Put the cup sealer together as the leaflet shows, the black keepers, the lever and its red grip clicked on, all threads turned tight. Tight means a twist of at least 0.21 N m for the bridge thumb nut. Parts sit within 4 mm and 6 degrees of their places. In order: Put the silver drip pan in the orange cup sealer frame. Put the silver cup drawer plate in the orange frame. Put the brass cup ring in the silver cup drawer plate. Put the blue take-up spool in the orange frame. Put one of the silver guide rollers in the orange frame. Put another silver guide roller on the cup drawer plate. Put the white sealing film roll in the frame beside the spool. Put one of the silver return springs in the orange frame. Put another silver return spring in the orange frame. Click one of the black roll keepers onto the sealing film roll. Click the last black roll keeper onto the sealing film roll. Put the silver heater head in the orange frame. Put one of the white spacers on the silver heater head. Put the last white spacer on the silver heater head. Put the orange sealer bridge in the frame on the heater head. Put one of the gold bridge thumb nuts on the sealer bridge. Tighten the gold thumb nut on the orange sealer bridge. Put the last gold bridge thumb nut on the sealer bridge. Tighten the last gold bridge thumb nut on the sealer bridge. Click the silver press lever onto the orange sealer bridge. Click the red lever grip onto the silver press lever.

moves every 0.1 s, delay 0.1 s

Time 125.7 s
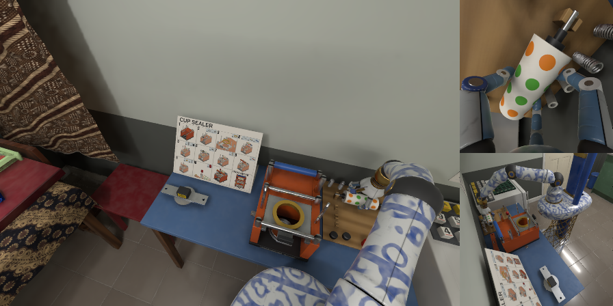C546 R647699376505598517528483594067t500453647i533521647m467521647e600596311

Rt500508499i491492497m511492497
Rt500514497i484487494m519486494
Rt500516496i484486493
Rt500520495i485485493m515486494
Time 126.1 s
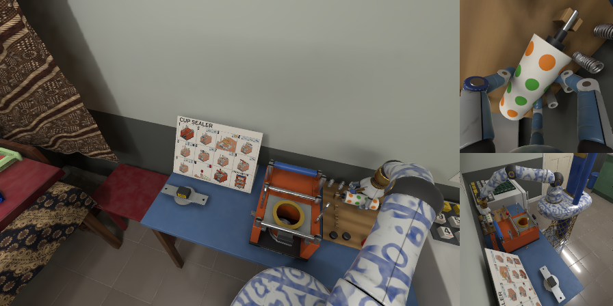C546 R647699376505598517528483594059t500454647i527520646m473520645e600596311

Rt500521496i488485495m511486495
R500496499t500519496i489485495m510485495
R500485499m509485495
R500470500i490484495m509484495
R497457500
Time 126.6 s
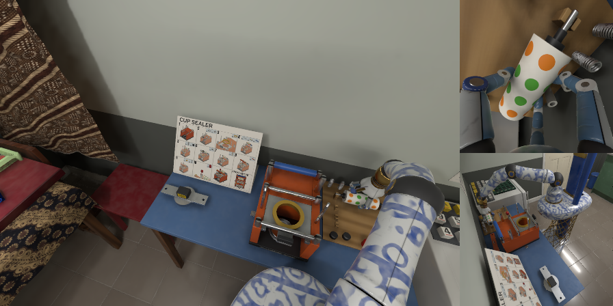C546 R647697376505598517528483594057t500454646i525519645m475519645e600594310

R494450499i492484495m508485495
R488448499
R481449499
R474451499498500501500i493485496m507485496
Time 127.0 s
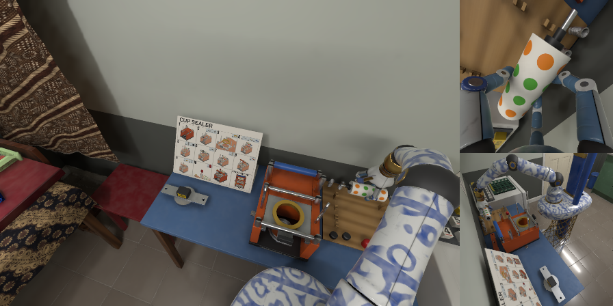C546 R645677375505598517528482594057t500452646i525517645m474517645e595580307

R469454498497500501500
R464458499497500501500i494484496m506485496
R461460499496500501500
R458464499496500502500
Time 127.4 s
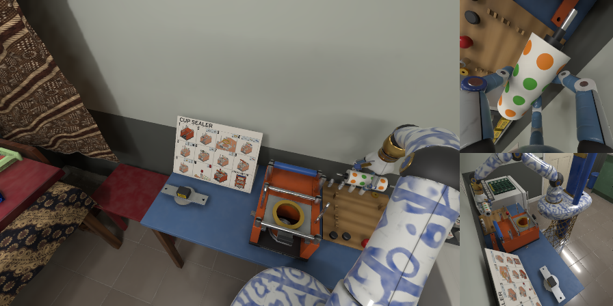C546 R632657375505599515528484595057t500452647i526517646m474516645e585564304

R456467499496500502500i495485496m505486496
R454470500496500501500
R452473500496500501500
R450477500496500502500
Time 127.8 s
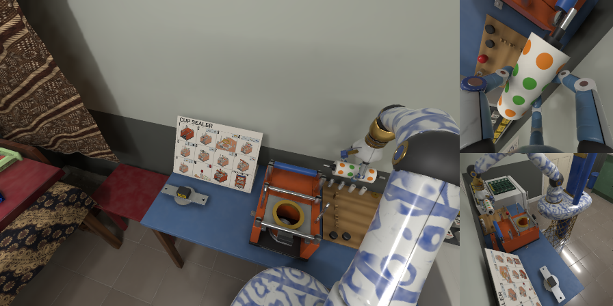C546 R613643374504599510528489595057t500451647i526516646m474516645e574554300

R449480500496500502500
R447484500496500502500
R446488501496500501500
R446494501497499501500
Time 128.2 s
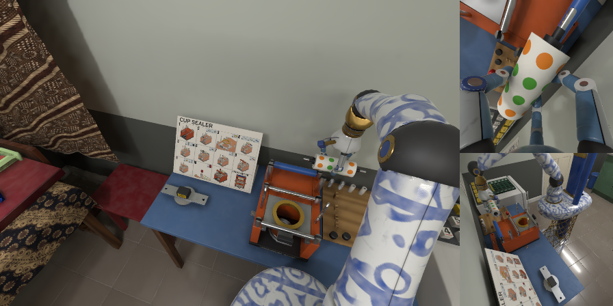C546 R590635374502600505529495596057t500451647i526516646m474516645e563548297

R448499501497499501500
R455508501497500501500
R466515502
R481520501
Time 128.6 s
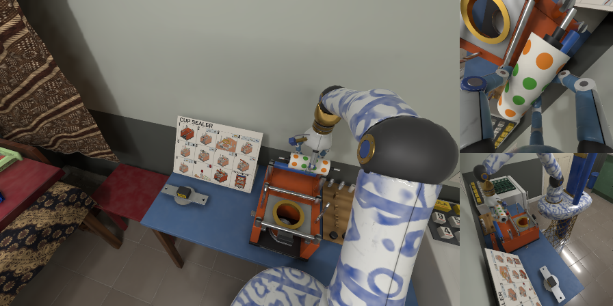C546 R568635374502600501528499596057t500451647i526516646m474516645e555546298

R493519499
R499511499500500501500
R500503500
hold
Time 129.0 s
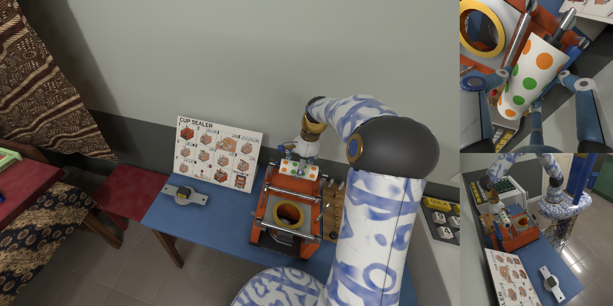C546 R563643374501600500528499596057t500451647i526516646m474516645e554548300

hold
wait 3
R501500501
R501502503500500501500
R501505502
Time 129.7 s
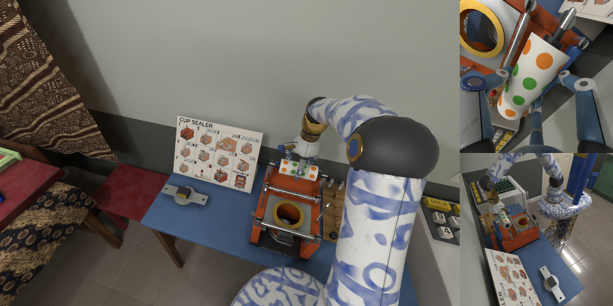C546 R563643375501600500528499596057t500451647i526516646m474516645e554548300

R501507500
R500508500
R500508500
R500508500
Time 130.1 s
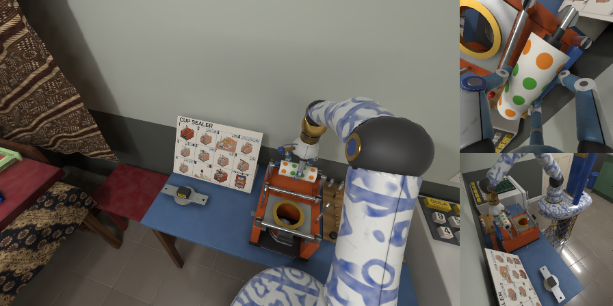C546 R564647375500600500528500596057t500451647i526516646m474516645e555549302

R500507499
hold
R500500500
hold
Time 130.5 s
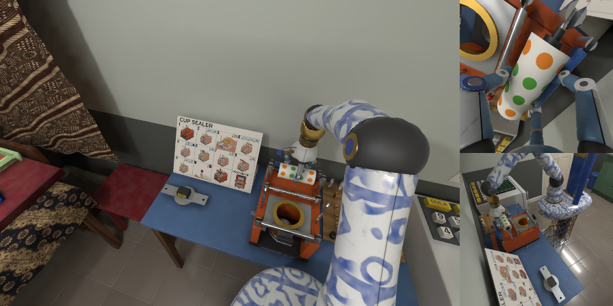C546 R564650375500600500528500596057t500451647i526516646m474516645e555550303

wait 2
R500500499t500511499i497494499m503494499
R500500500t500501500i499500500m501500500
Rt500499500i501500500m499500500
R500497500t500499500i502500500m498500500
R500484500t500498500i503500500m497500500
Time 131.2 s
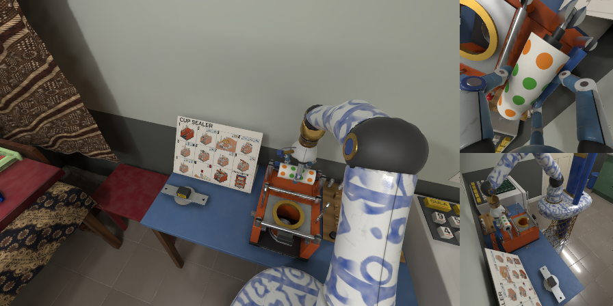C546 R564650376500600500528500596060t500449647i526518646m474518646e555550303

R500470500t500498500i503501500m497501500
R500469499t500492500i512506500m488506500
R500477499t500490500i518509501m482509501
R500488500t500494500
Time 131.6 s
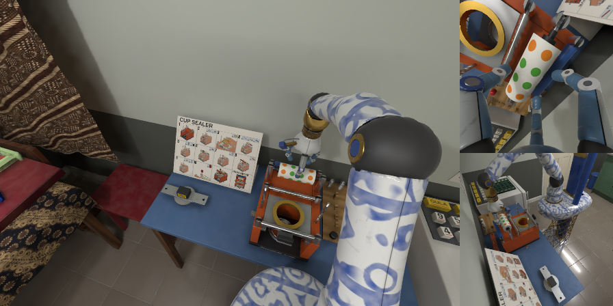C546 R564639375500600501528499596075t500443647i534521646m466521646e554548300

R500496500t500499500
Rt500503500m496502500
Rt500504500
R502498501t500506500i498499500m502499500
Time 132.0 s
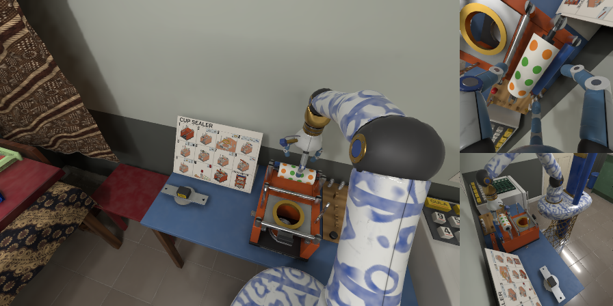C546 R564637375500600500528500596095t500440647i546527647m454526647e554547299

R509492503t500510500i493496500m508496500
R519488507t500512500i491494500m510494500
R533492511501500500500t500511500i490494500m510494500
R544500515502500499500t500511500i490494500m510494500
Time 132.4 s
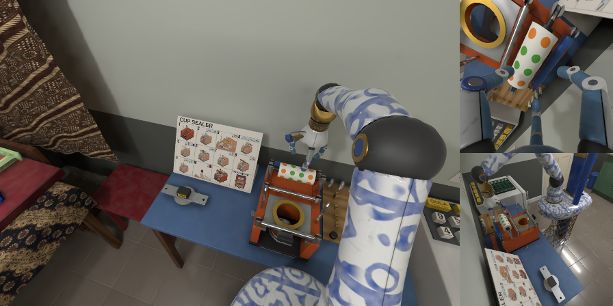C546 R568634377500600500528500596079t500451647i541524647m460523647e556548300

R548509516504500498500t500512500i489494500m511494500
R548517515506500498500t500512500i488493500m511494500
R546523513508500497500t500513500i494497500m506496500
R543528512508500497500t500506499i494497499m505497499
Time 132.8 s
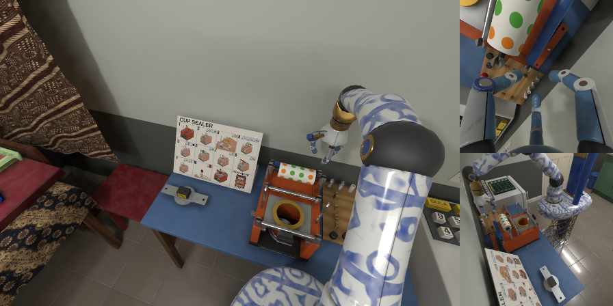C546 R590639385502600507528493596046t500468647i526515647m474515647e564554305

R540532512507500497500t500501499i497498499m502499499
R539535512507500497500t500504498i492495497m508496497
R536538510506500498500t500502500i499499500m502499500
R533541509505500498500t500502500i496498499m503498499
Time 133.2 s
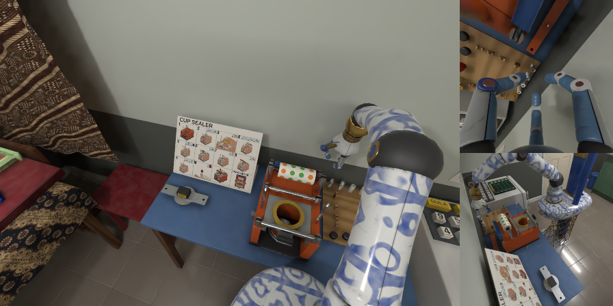C546 R608653390505599516528483595033t500474645i520512646m479512645e573562309

R529544508t500507498i490494496m509494497
R525546507502500499500t500500501i499500500m500499500
R518545505i505503502m496502502
R511543503
